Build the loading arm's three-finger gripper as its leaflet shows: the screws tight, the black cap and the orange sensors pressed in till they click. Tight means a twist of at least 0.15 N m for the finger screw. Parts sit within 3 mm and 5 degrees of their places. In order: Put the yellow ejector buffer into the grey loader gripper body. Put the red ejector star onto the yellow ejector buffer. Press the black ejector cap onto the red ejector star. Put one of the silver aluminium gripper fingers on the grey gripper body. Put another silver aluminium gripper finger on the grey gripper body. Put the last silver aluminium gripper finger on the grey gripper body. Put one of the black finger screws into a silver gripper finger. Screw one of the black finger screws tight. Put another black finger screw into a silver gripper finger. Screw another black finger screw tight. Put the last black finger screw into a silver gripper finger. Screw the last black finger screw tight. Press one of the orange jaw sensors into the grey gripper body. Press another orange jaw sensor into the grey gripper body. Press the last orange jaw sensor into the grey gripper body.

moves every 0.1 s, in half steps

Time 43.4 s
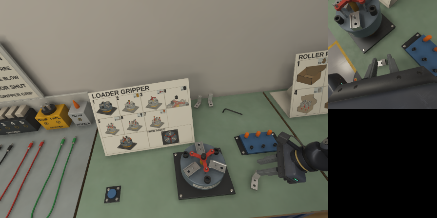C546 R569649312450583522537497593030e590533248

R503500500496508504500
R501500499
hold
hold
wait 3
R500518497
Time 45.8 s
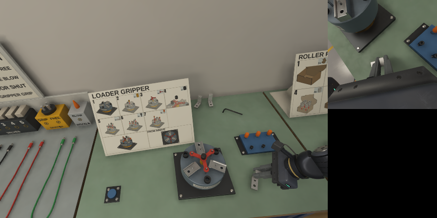C546 R569660312449583523541500591012e593537260

R501482499
R501470499
R501462499
R500462500
R500468500
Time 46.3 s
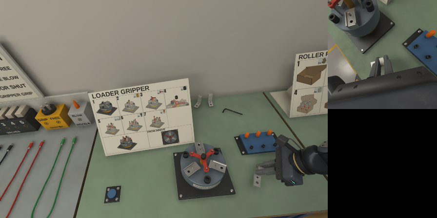C546 R569652312449583523541500591012e591534252

R500482500
hold
R501498499
hold
R500498500500498500500
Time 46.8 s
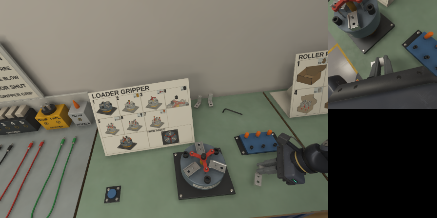C546 R569650311449583523541500591012e591533249

R496490501506484497500
R493480501515466492500
R487470504522448488500
R483464505525434486500
R478458506528424483500
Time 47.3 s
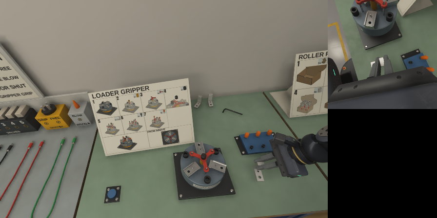C546 R566643313450585515497481598012e589532247

R476458506529420482500
R474460507526418482500
R473462508524418481500
R471464510522418480500
R470466508521420481500
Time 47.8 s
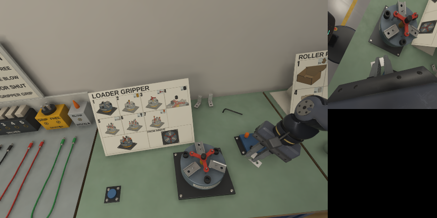C546 R558633315461592500427469560012e586532245

R468468510518420481500
R468470510517420482500
R467472511515420481500
R467474511514422479500
R463474512511424479500
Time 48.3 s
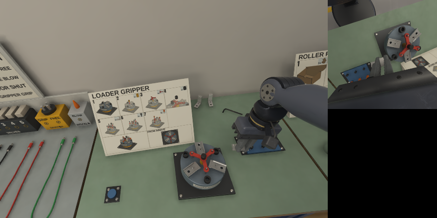C546 R549625318483598492402482489012e581533248

R463476512507424478500
R461480511504424478500
R460484512504426478500
R458488513501428475500
R458490513499432474500
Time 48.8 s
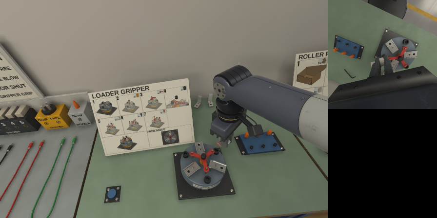C546 R539621321509599492427501432012e571536255

R458496513494432473500
R458500513493436471500
R461508514490438468500
R463514512489442467500
R468518510488450468500
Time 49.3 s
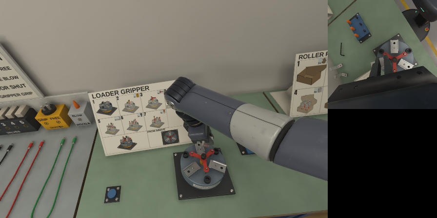C546 R526623325542591500485507401012e555544263

R474520507487458471500
R486516505488470478500
R491512502492480485500
R497514500496490493500
R501516499
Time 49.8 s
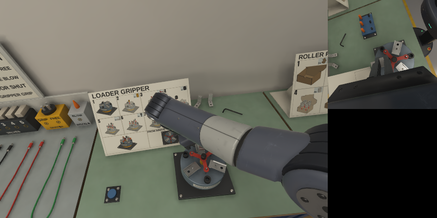C546 R522628327555583503507499400012e546551267

R504512499
R501508499
hold
R501500499
hold
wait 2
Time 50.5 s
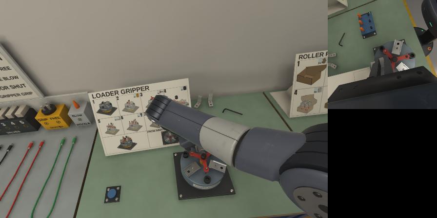C546 R522629327555583503506499400012e545552268

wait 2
R502504496
R502508496503500500500
R503508497
R503506497
R501506499
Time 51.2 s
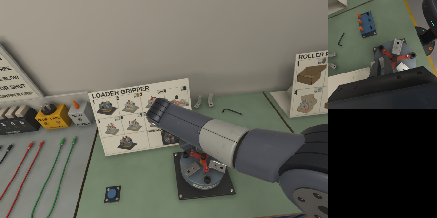C546 R523631326555583504506501400012e545552267

R501508499
R501510499
R501512499
R503510497
R503506497
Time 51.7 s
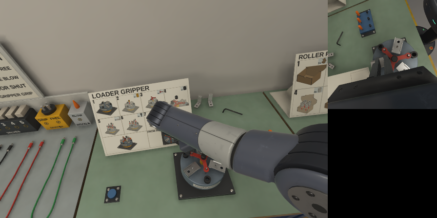C546 R522634326555583504506501400012e544552268

R504504499
hold
hold
R501504499499500499510
R501504499499500499508
hold
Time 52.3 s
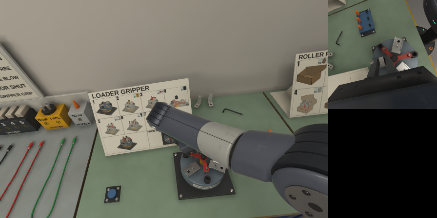C546 R522635326556583504506500400020e544553269

R504498499
hold
hold
hold
R501478499
R503458503500498503516
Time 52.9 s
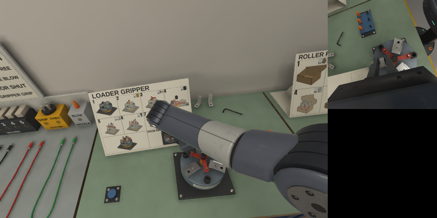C546 R522632327556583504507500400020e544553268

R509444522501488513500
R515440546500476521500
R520444570503468524500
R525456588504464523500
R527470596505460520500
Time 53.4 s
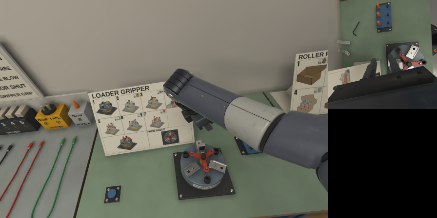C546 R527619344536592517532505405036e554547267

R529482601506458516500
R529494601508460512500
R529504601508458509500
R527512602508458503500
R529518603511458501500
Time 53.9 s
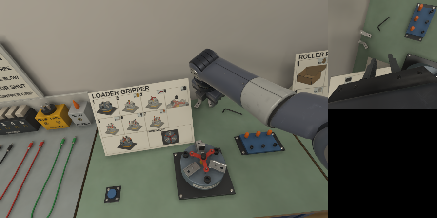C546 R535619371519592534564514425036e560550275

R529528601511456498500
R527532596512456495500
R526538595512456492500
R526542592513456491500
R526548589516458488500
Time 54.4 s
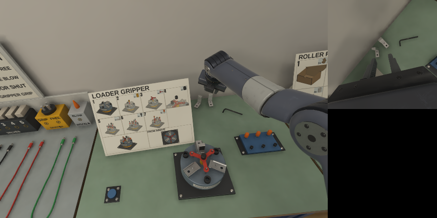C546 R542629398508587549590515458036e564560289

R525552588516458485500
R522558585515458484500
R521562578517460482500
R518558562515466484500
R513548547512472486500
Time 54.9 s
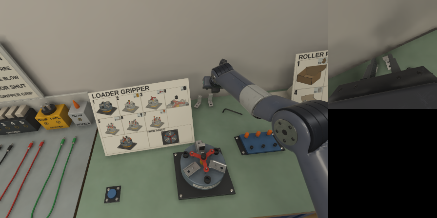C546 R548644418501579562600503493036e567576301

R507534529509482492500
R505522514506490495500
hold
R501502501
R501498499
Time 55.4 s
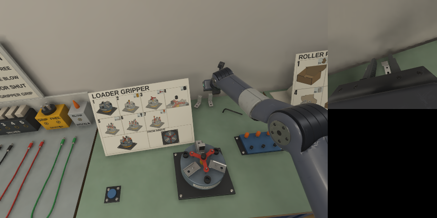C546 R549648422500577564600500500036e568581304

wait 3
R500498497
hold
R500496497500498500500
hold
R503498497
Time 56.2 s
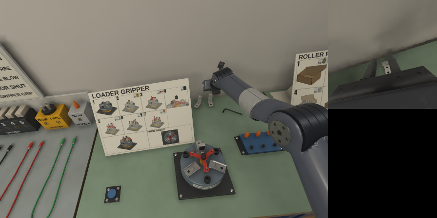C546 R548648422499577564600500501036e568580304

hold
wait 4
R500516497500502500500
R500536497
R500546497500502500500
R501542499
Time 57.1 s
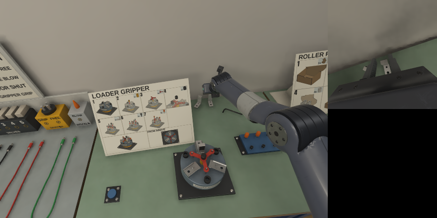C546 R548654421500577564600500500036e567583305

R501532499
R503522497
R503510497
hold
hold
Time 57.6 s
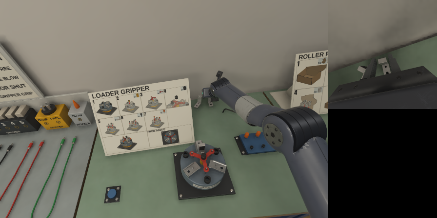C546 R548660421500577564600500500036e567586306

R500498497501500501477
hold
R501496499500500500500
hold
R501498499
hold
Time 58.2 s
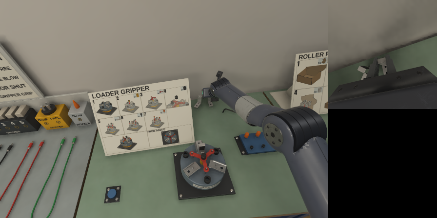C546 R548660421500577564600500500021e567585306

R501496499
R501490499
R501480499
R503468497
R503460497
R503462497
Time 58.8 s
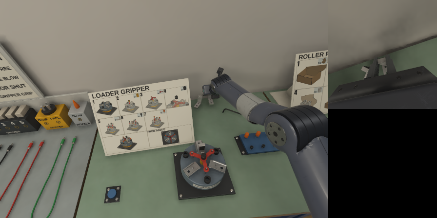C546 R548654421500577564600500500021e567583305

R501466499
R500480497
R500492497
hold
hold
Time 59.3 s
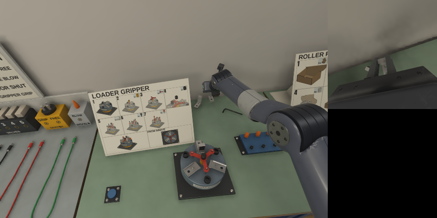C546 R548650421500577564600500500021e567581305

R502484485503500495500
R503468468508498488500
R503450446515496481500
R502444434519492480500
R500438419519486480500
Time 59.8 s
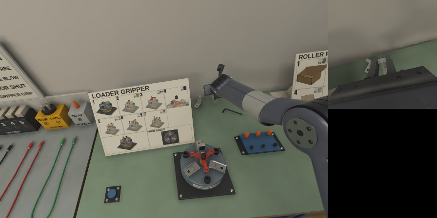C546 R548639409507568573599486503021e566566295

R499440412519480483500
R495444408519474485500
R495448405515470489500
R494454403510468496500
R492460402507470502500
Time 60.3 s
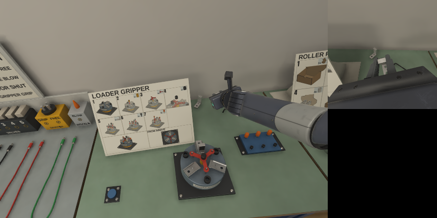C546 R546625384493556583593475525021e571545273

R492470416503476506500
R492478429500482508500
R488478403498476515500
R480472367496468522500
R478474361495466521500
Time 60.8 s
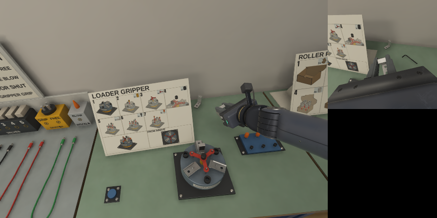C546 R542618356466554577587487548021e579534251

R477488378494464511500
R473500390489462502500
R470506392486458496500
R469514394484456491500
R468522402479458486500
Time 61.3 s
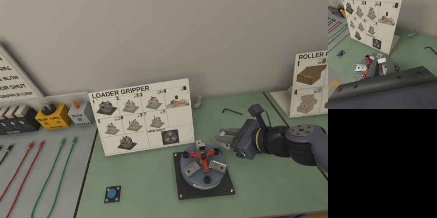C546 R533619326442562553564494577021e584530232

R470528425477464483500
R472530448480470483500
R478528469485476486500
R485522484489484491500
R492518494495492494500
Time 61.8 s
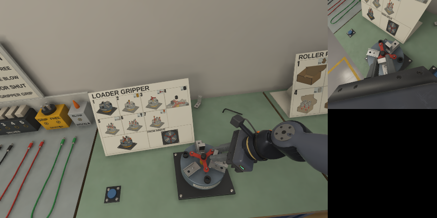C546 R527627315442576529545500590021e583530234

R499516499
R501512501500500500500
R501508501
hold
R501500499
hold
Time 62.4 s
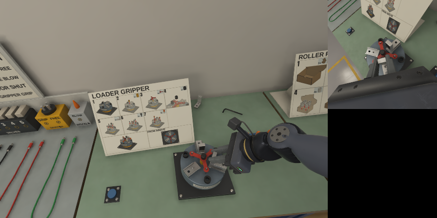C546 R527629315442576529544500590021e582530237

hold
hold
hold
R501500501
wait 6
R503500500
R504500502499502501500
R504502502
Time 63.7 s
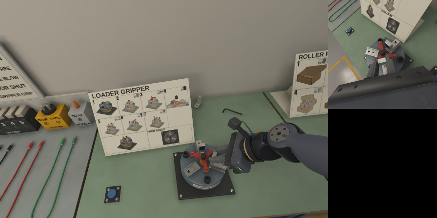C546 R527630315442576529544500590021e582531238

R503502500
R501504499
R501506499
R500506500
R500508500
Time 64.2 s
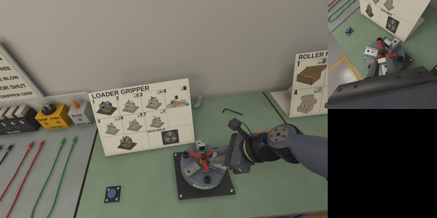C546 R527631316442576529545501589021e582531239

R501510499
R501512499
R503510500
R503508500
hold
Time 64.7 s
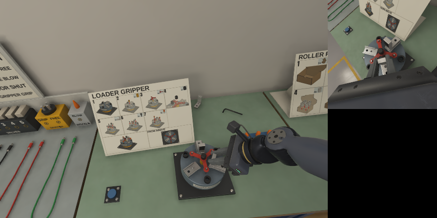C546 R527634316442576529545501589021e581531241

hold
R501504499500500500510
R501504499500500500508
hold
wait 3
R503478500
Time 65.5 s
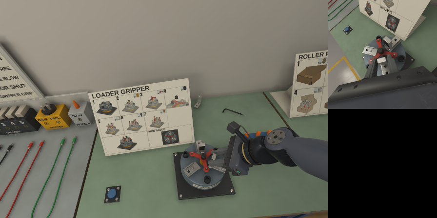C546 R527634316442576529545501589029e581531241

R503460506
R503452530501502501500
R503456560501504501500
R504468585500506503500
R506482599498508504500
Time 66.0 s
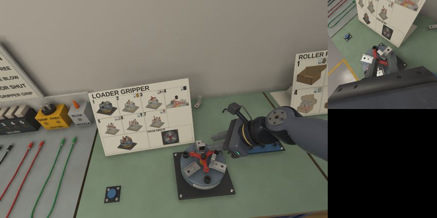C546 R528624327442575531547501588029e581531243

R507494604497508503500
R506500602499508501500
R506506602499508501500
R506512602499506501500
R505518601499506501500
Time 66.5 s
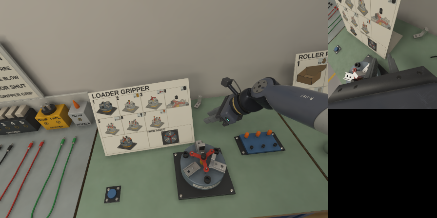C546 R529625355443575532553504585029e578539264

R506520599497506500500
R506522599497504500500
R506526599499504501500
R506530597501504501500
R506532597503504500500
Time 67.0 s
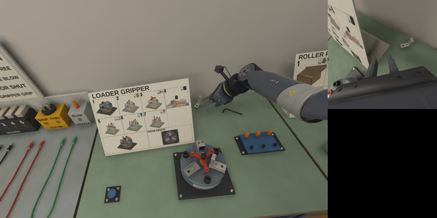C546 R531631380443576532556507583029e577555287

R505534595503504500500
R505536595504506502500
R505540592506506500500
R505542589508504500500
R504538577508504500500
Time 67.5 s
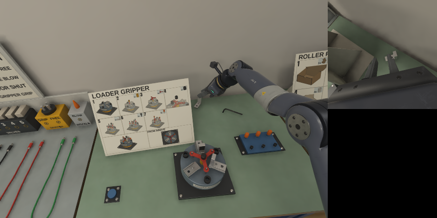C546 R532643408445575537559504581029e576579305

R503532560508504500500
R501520537
R502512520506500500500
R501504510
hold
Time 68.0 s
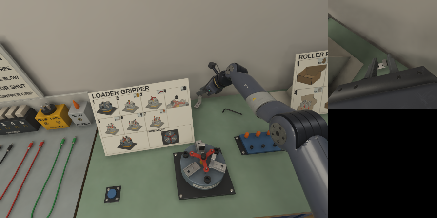C546 R533649418446573541560500580029e576594311

hold
hold
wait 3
R502496496
hold
R501496499
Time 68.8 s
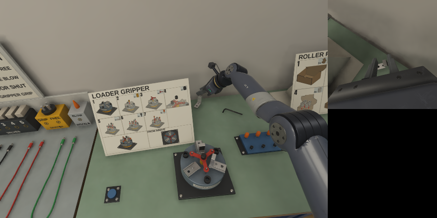C546 R532648418446573541560500580029e575593311

hold
hold
hold
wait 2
R500516497
R500534497
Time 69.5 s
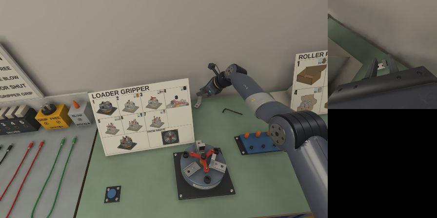C546 R532651418446573541560500580029e575594311

R500540497500498500500
R503536497
R503530497
R500520497
R500510497
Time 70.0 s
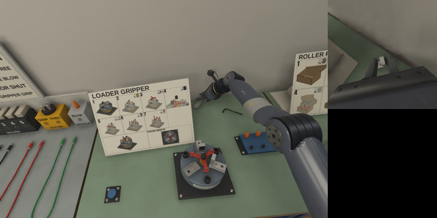C546 R532659418445573541559500580029e575598312

hold
hold
R501496499500500500478
hold
hold
